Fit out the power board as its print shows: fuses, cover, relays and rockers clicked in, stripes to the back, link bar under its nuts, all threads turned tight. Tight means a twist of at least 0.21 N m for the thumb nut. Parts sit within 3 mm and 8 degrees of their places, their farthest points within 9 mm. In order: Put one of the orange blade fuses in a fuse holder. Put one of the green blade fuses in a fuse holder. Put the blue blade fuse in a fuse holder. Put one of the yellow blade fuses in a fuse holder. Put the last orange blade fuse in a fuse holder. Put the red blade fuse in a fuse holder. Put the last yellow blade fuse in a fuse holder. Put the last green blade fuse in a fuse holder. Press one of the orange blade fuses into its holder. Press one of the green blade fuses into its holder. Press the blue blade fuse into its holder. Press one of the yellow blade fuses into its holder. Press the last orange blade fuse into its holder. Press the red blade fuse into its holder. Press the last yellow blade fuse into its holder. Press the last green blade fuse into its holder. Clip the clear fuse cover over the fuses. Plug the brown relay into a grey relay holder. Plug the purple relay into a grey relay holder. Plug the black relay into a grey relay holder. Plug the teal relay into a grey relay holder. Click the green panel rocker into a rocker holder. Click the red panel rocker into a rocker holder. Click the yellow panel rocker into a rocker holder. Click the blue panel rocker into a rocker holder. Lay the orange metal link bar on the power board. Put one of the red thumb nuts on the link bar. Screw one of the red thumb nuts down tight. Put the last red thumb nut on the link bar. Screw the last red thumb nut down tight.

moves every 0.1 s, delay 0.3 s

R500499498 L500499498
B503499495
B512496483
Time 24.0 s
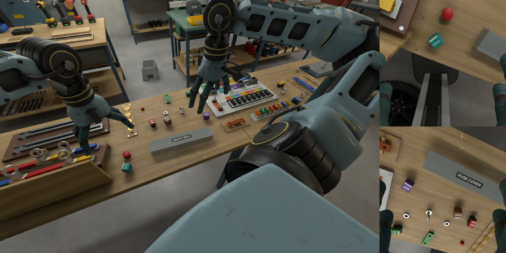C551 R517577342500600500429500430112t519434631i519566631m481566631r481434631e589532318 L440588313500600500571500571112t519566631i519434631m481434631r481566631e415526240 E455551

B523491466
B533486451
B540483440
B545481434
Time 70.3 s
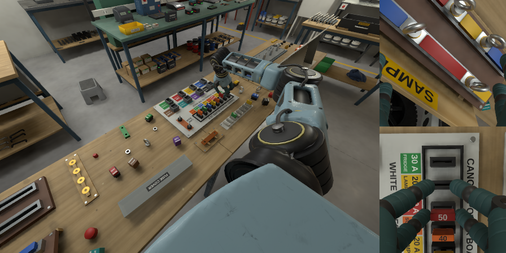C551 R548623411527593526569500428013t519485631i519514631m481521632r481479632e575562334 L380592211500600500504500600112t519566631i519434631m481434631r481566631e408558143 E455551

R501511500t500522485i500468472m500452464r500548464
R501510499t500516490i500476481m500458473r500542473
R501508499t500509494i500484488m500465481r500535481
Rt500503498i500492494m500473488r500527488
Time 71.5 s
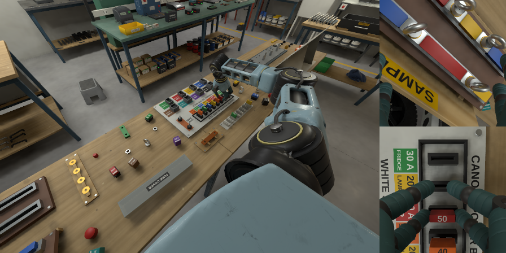C551 R548629412527593526570500428009t519485629i519511628m481520631r481479631e574564334 L380592211500600500504500600112t519566631i519434631m481434631r481566631e408558143 E455551

hold
hold
Rm500497499r500504499
Ri500501500m500496499
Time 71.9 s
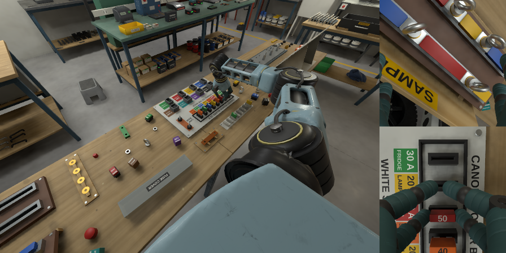C551 R548629411527593526570500428014t519484630i519514630m481521632r481479632e574563334 L380592211500600500504500600112t519566631i519434631m481434631r481566631e408558143 E455551

Rt500491500i500509500m500506499r500495499
R501498499t500480500i500520500m500520498r500481499
R500494499t500477500i500523500m500528498r500473498
R500485499t500484500m500519500r500481500
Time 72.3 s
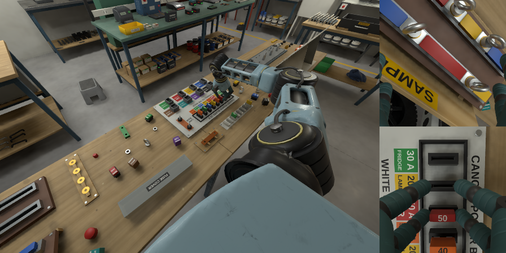C551 R548629412527593526570500428026t519479631i519521631m481522632r481478632e574563334 L380592211500600500504500600112t519566631i519434631m481434631r481566631e408558143 E455551

R503476498m500508500r500491500
R510469497
R522470495
R541480492r500501500
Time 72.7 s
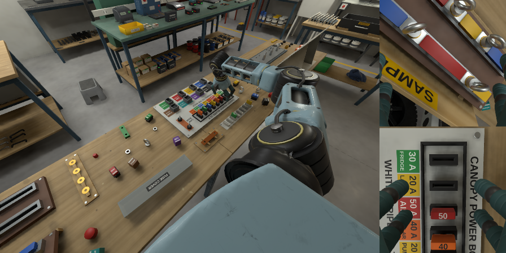C551 R548625411527593526570500428069t519456631i519542631m481545631r481455631e575562334 L380592211500600500504500600112t519566631i519434631m481434631r481566631e408558143 E455551

R558491490
R571497488
R573501488e526473476
R564507489500501500500
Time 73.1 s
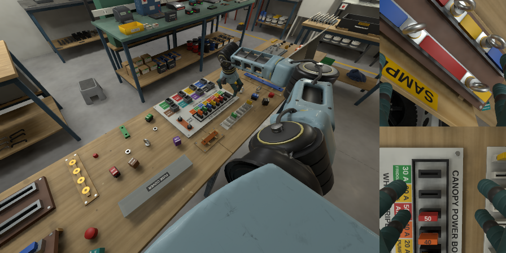C551 R560617409527593526570500428071t519456631i519543631m481545631r481456631e583554329 L381592211500600500504500600112t519566631i519434631m481434631r481566631e408558143 E455551

R549514491
R530520494
R515520496
R505513498
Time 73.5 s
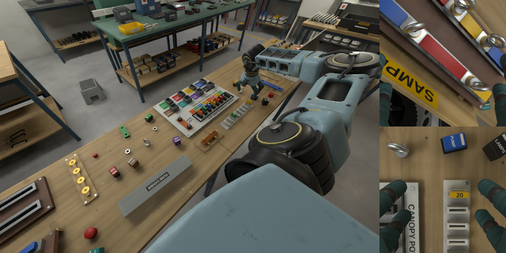C551 R581619406527593526570500428071t519456631i519543631m481545631r481456631e589547323 L380592211500600500504500600112t519566631i519434631m481434631r481566631e408558143 E455551

hold
hold
hold
hold
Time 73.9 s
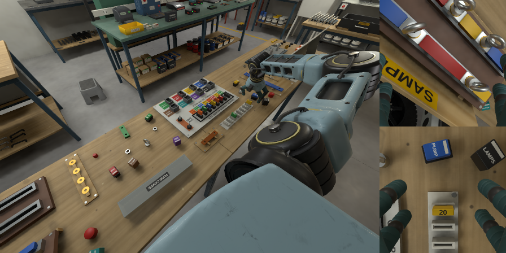C551 R587625405527593526569500428071t519456631i519543631m481545631r481456631e590546321 L380592211500600500504500600112t519566631i519434631m481434631r481566631e408558143 E455551

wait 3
R499504499t500508500i500492500m500491500r500508500
R499510499t500512500i500488500m500487500r500512500
R499514499t500512500i500488500m500488500r500512500
R500513499t500512500i500488500m500488500r500512500
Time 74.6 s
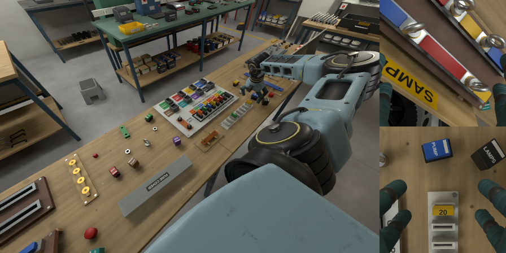C551 R587625405527593526569500428071t519456631i519543631m481544631r481456631e590547322 L380592211500600500504500600112t519566631i519434631m481434631r481566631e408558143 E455551

R501509499t500512500i500488500m500488500r500512500
Rt500513500i500488500m500488500r500512500
Rt500506500i500494500m500490500r500511500
R500497499t500505500i500494500m500495500r500506500
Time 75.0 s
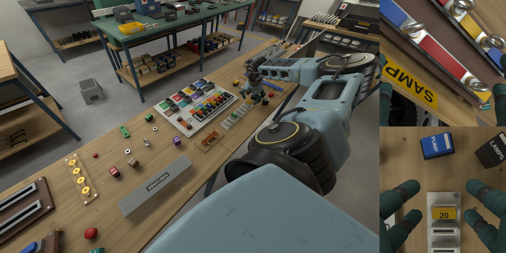C551 R587630405527593526569500428042t519472631i519529631m481530631r481470631e589548323 L380592211500600500504500600112t519566631i519434631m481434631r481566631e408558143 E455551

R500488499t500503499i500496499m500497499r500504499
R499477499t500510497i500486495m500486495r500514495
R494466501t500514494i500478490m500477490r500523490
R487460504
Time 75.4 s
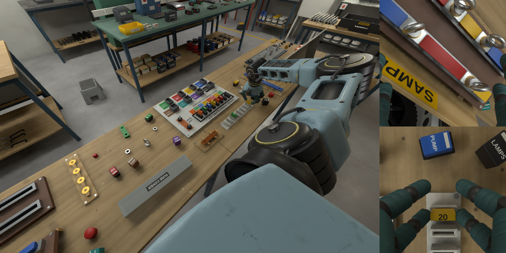C551 R587630405527593526569500428022t519481631i519520631m481522632r481479632e589548323 L380592211500600500504500600112t519566631i519434631m481434631r481566631e408558143 E455551

R471469510t500493502i500509503m500497500r500502500
R456483515t500490504i500513506m500497501r500503500
R442495521m500496500
R437500523m500494500
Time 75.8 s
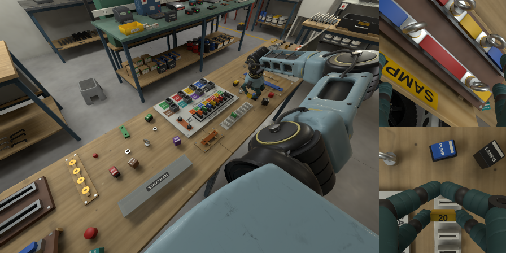C551 R584618407527593526569500428000t519492627i519505625m481520631r481480631e590546322 L380592211500600500504500600112t519566631i519434631m481434631r481566631e408558143 E455551

R443509520r500505499
R454515515m500493499r500506499
R472517508m500493498r500507499
R486513503m500492498r500508499
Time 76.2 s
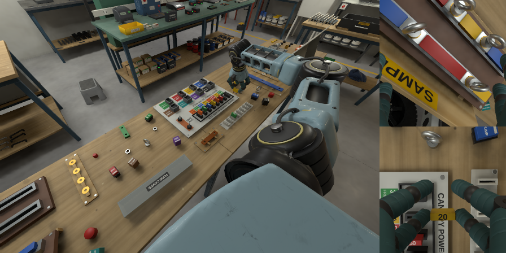C551 R561617415527593525569499428018t519483631i519517631m481521632r481479632e579558331 L380592211500600500504500600112t519566631i519434631m481434631r481566631e408558143 E455551

R496507500r500508498
Rm500492497r500509497
Rm500491497
Rr500510497
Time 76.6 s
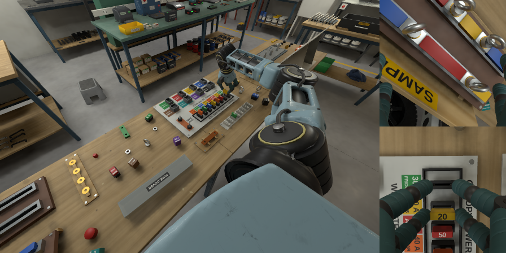C551 R554622417527593526569500428018t519483631i519517631m481520632r481479632e573563335 L381592211500600500504500600112t519566631i519434631m481434631r481566631e408558143 E455551

Rm500490497r500510497
Rt500505500i500495500m500493498r500507498
R501501499m500496499r500504499
R502503499499500501500t500501500i500499500
R501508499t500506497i500488495m500482494r500518494
R501511500t500516491i500475485m500467484r500532484
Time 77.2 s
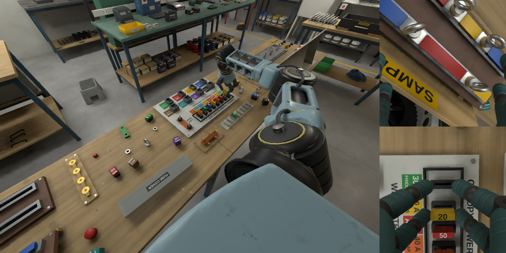C551 R554622417527593526569500428014t519485631i519515631m481520632r481479632e573563335 L380592211500600500504500600112t519566631i519434631m481434631r481566631e408558143 E455551

R501513500t500524486i500465475m500456472r500544472
R502512500m500456470r500544471
R501511499t500512493i500481487m500462478r500537478
R501511499t500506497i500489494m500470486r500530486
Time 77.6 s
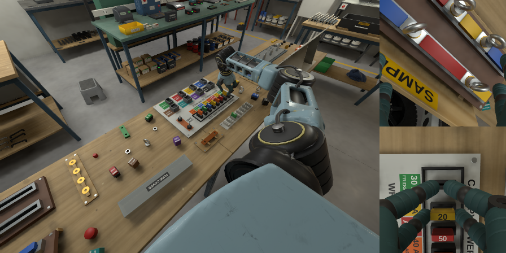C551 R554625417526593525569500428000t519492628i519505627m481519632r481480632e572564335 L380592211500600500504500600112t519566631i519434631m481434631r481566631e408558143 E455551

R501509500t500499500i500498499m500479492r500521492
Rt500493502i500508502m500489496r500511496
Rt500492503i500511504m500493498r500508498
Ri500509503r500508498
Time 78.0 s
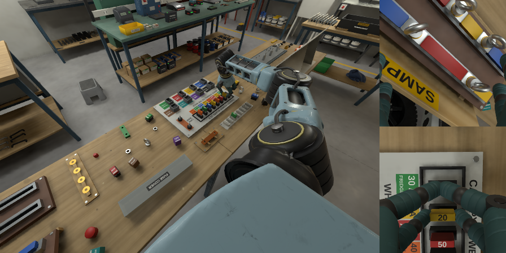C551 R554628418526593525569500428000t519493627i519503626m481519632r481481631e572565336 L380592212500600500504500600112t519566631i519434631m481434631r481566631e408558144 E455551

Rt500510496i500486493m500472488r500528488
Rt500523487i500469479m500458474r500542475
R501499499t500517490i500475484m500463479r500537479
R500498499t500501499i500497498m500479491r500522491
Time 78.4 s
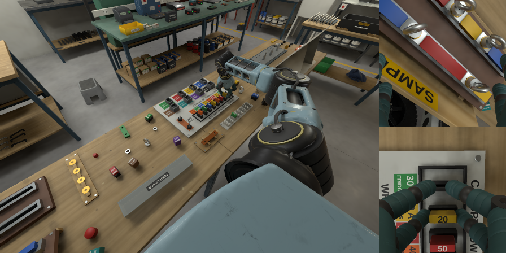C551 R554630418526593525569500428011t519485630i519512629m481520632r481480631e571565335 L380592211500600500504500600112t519566631i519434631m481434631r481566631e408558143 E455551

Rt500489504i500514505m500495498r500505498
Rt500487505i500519507m500499500r500501500
Ri500516506
Rt500496501m500497499r500503499
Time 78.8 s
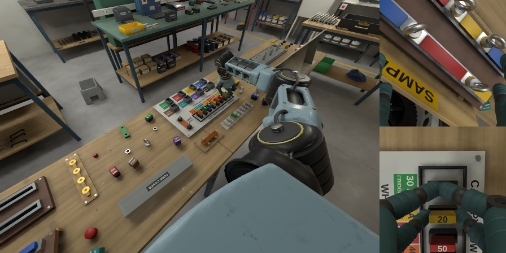C551 R554629417526593525569500428000t519492626i519503625m481519631r481480631e571565335 L380592211500600500504500600112t519566631i519434631m481434631r481566631e408558143 E455551

Ri500503501m500496499
Rt500497500i500504500m500499499r500501499
Rt500485500i500515500m500512499r500487499
R500497499t500476500i500524500m500526498r500474499
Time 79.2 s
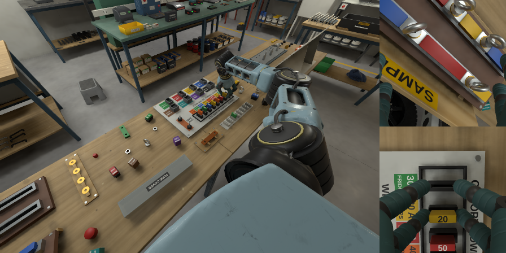C551 R554629417526593525569500428024t519480631i519520631m481521632r481479632e571565335 L380592211500600500504500600112t519566631i519434631m481434631r481566631e408558143 E455551

R500490499
R500480499i500512499m500514499r500487499
R501472493t500497500m500504500r500496500
R503467485
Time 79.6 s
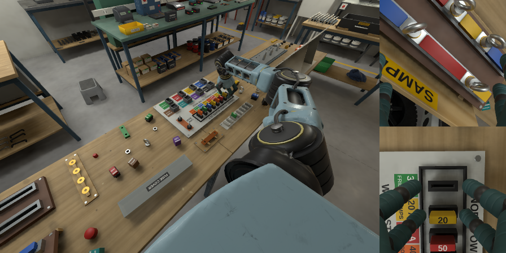C551 R554629417526593525569500428058t519462631i519536632m481536631r481463631e572565335 L380592211500600500504500600112t519566631i519434631m481434631r481566631e408558143 E455551

R507474468
R510485450501500500500
R513495435
R514500425e538453461
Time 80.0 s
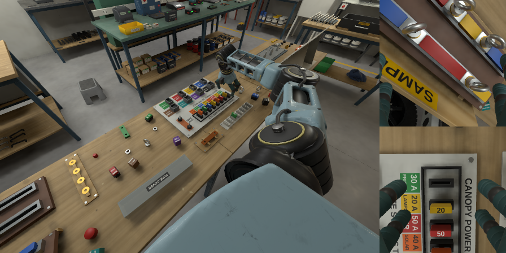C551 R554621415526593525569500428071t519456631i519543631m481545631r481455631e575561334 L381592211500600500504500600112t519566631i519434631m481434631r481566631e408558143 E455551

R513507430e528463465
R510516443
R507521463
R504522481
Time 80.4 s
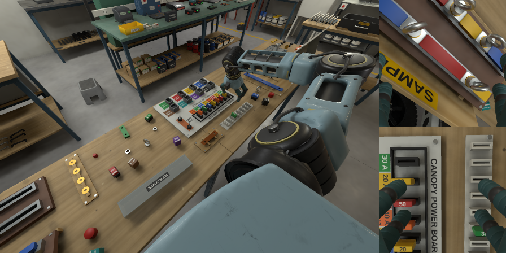C551 R558617396527592528570501428072t519456631i519544631m481544631r481455631e589546323 L380592211500600500504500600112t519566631i519434631m481434631r481566631e408558143 E455551

R502516492
R501508497
hold
hold
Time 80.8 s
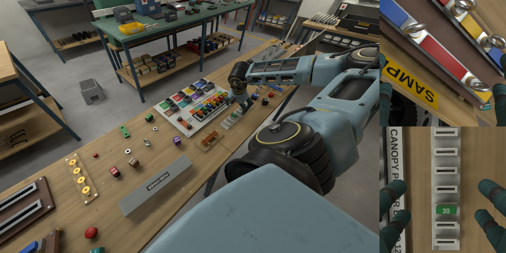C551 R561623381527592527569501428072t519456631i519544631m481544631r481455631e594540316 L380592212500600500504500600112t519566631i519434631m481434631r481566631e408558144 E455551

R500505499500500499500t500502500i500497500m500497500r500502500
R500510499t500512500i500488500m500487500r500512500
R500514499i500487500
R501513499t500512500i500488500m500488500r500512500
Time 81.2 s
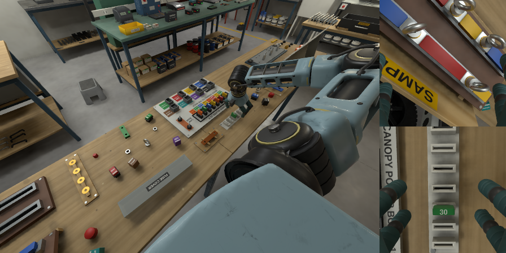C551 R561625380527593526569501428071t519456631i519544631m481544631r481456631e594540316 L380592211500600500504500600112t519566631i519434631m481434631r481566631e408558143 E455551

R501509499t500512500i500488500m500488500r500512500
R501504499500499500500t500512500i500488500m500488500r500512500
Rt500511500i500488500m500488500r500512500
R500498499t500506500i500495500m500495500r500506500
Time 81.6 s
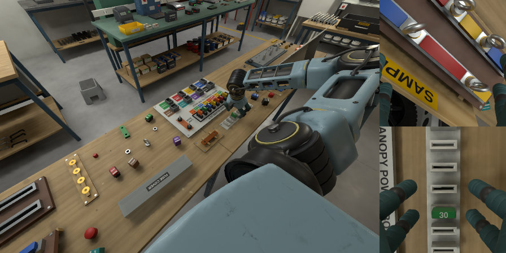C551 R561630380527593526569500428045t519469631i519531631m481531631r481468631e593542318 L380592211500600500504500600112t519566631i519434631m481434631r481566631e408558143 E455551

R500489499t500503500i500496500m500495500r500506500
R500477500t500505498i500492497m500491497r500509497
R501465505t500511495i500483493m500482493r500519493
R501461513t500499500i500500501m500497499r500504499
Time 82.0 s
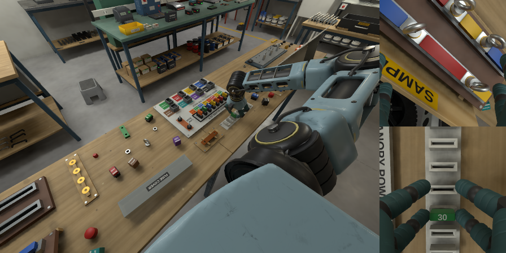C551 R561630380527593526570500429022t519481631i519520631m481521631r481478632e593542318 L380592211500600500504500600112t519566631i519434631m481434631r481566631e408558143 E455551

R500470530t500496502m500497500
R499484547m500496500
R499495563500501500500i500504501r500505499
R499499572m500494499r500506499
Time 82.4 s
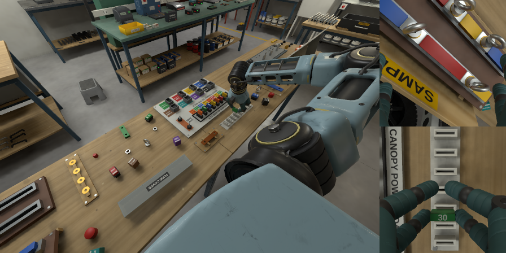C551 R561620382527593526570500429005t519488629i519510628m481520631r481480631e594540316 L380592211500600500504500600112t519566631i519434631m481434631r481566631e408558143 E455551

R499501571m500493499
R499505564r500507499
R499514547m500492499
R499521530m500492498r500508498
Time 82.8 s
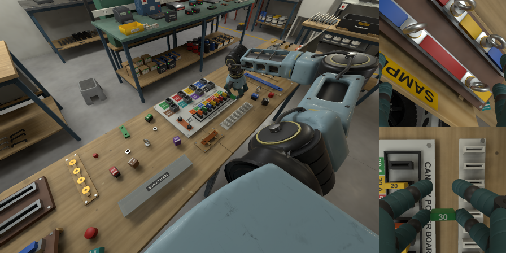C551 R560616403527593525569499428018t519483631i519517631m481521632r481479632e586550326 L380592211500600500504500600112t519566631i519434631m481434631r481566631e408558143 E455551

R500517515r500509498
R500509506m500491497r500509497
Rr500510497
Rm500490497
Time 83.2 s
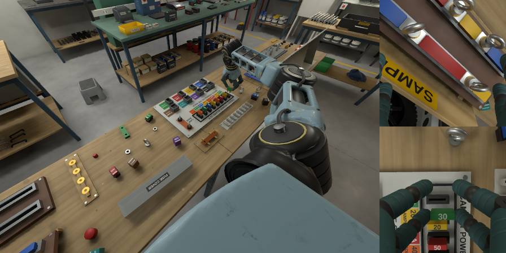C551 R560620421527593524569499428019t519483631i519517631m481520632r481479632e571563335 L381592211500600500504500600112t519566631i519434631m481434631r481566631e408558143 E455551

Rm500490496r500511497
Rt500505500i500495500m500493498r500507498
R501501499m500496499r500504499
R502503499m500497499r500503499
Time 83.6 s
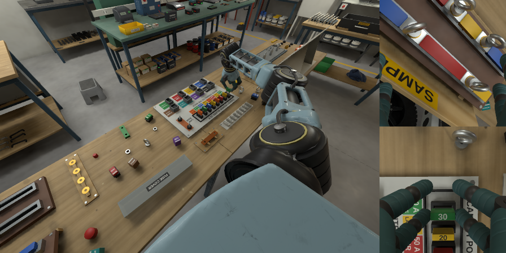C551 R560623423527593526569500428019t519483631i519518631m481520632r481480632e569564336 L380592211500600500504500600112t519566631i519434631m481434631r481566631e408558143 E455551

R502507499500501500500t500507496i500489495m500484494r500517494
R501511499t500515492i500477488m500470486r500531486
R501513499t500520488i500470480m500461477r500540477
R501512499t500517490i500475482m500459475r500541475
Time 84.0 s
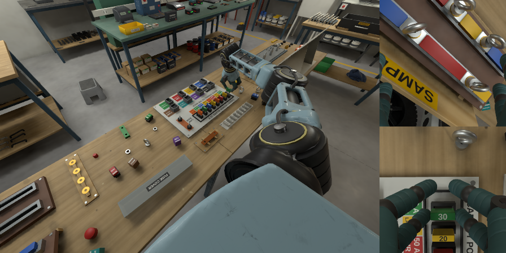C551 R560623423527593526569500428010t519487631i519513631m481521632r481479632e569565336 L380592211500600500504500600112t519566631i519434631m481434631r481566631e408558143 E455551

R501510500t500510494i500483489m500466482r500534482
R501511500t500504498i500492495m500475489r500525489
Rt500497501i500502500m500484495r500516495
Rt500492503i500510503m500493498r500507498
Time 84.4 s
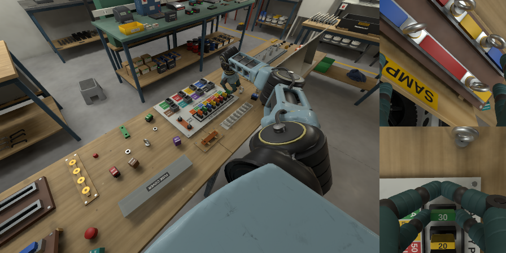C551 R561627424527593526569500427000t519494627i519504627m481519631r481481632e568566337 L381592211500600500504500600112t519566631i519434631m481434631r481566631e408558144 E455551

hold
Rt500501499i500499499m500483494r500517494
R501501500t500518490i500475485m500463480r500536480
Rt500529480i500461467m500450462r500549462
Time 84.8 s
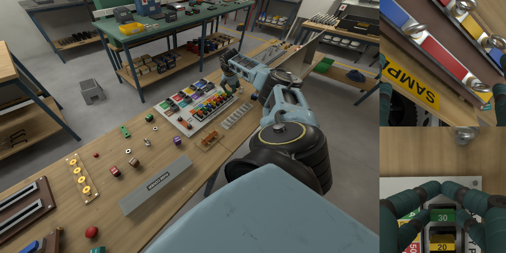C551 R560629424527593526569500427001t519490628i519507627m481520631r481480632e567567338 L380593212500600500504500600112t519566631i519434631m481434631r481566631e408558144 E455551

Rt500522484i500468472m500452464r500548464
R501499500t500509494i500484488m500465481r500535481
R500498500t500492503i500507503m500488496r500512496
Rt500485505i500519506m500499500r500501500
